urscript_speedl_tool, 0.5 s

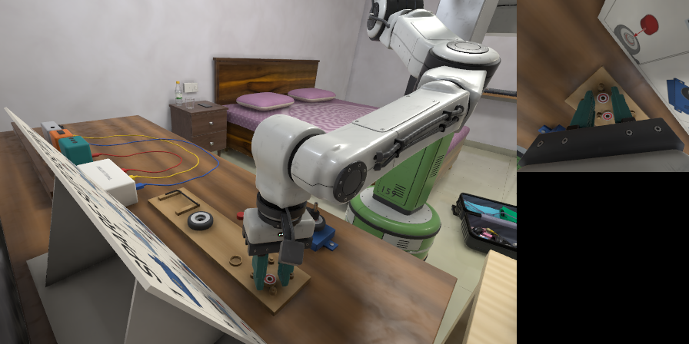R 45 339 311, -1 100 -1, -97 -1 -25, 32. Camera 370, 3 44 90, 100 -7 0

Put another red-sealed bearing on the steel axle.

speedl(in_tool([0.001, 0.001, 0.008, 0.00, 0.00, 0.00]), a=5)
rq_move(255)
